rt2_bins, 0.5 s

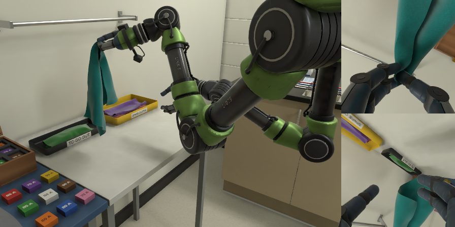R 595 -135 181, 81 36 -46, -57 65 -50, 59, tips 0 -39 146, 12 38 147, -12 38 147. L 705 71 413, 97 0 -23, -7 94 -33, 0, tips 0 5 145, 12 -4 146, -12 0 147. Base. Camera -16 733 549, 52 -77 -37, -82 -57 2

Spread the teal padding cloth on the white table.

0 128 128 128 128 128 128 134 128 128 128 128 128 128 128 128 128 128 128 128 128 128 128 255 128 128 128 128 128 128 128 128 128 128 128 128
